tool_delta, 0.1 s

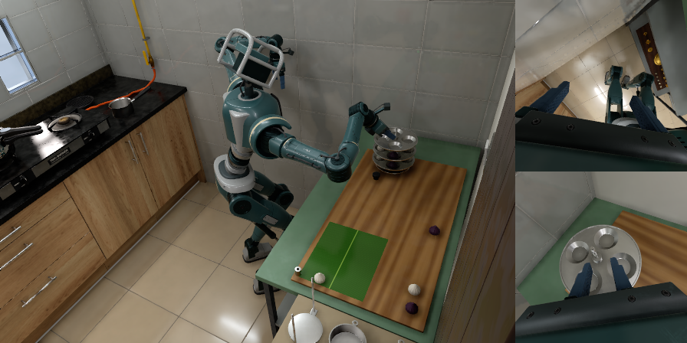R 448 948 1388, 69 70 16, 23 0 -97, 34. L 4 877 1861, 0 100 0, 28 0 -96, 110. Base. Camera 1143, -7 61 79, 99 12 0

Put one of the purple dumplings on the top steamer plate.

R489527476501500499510 L500500500 B500500500
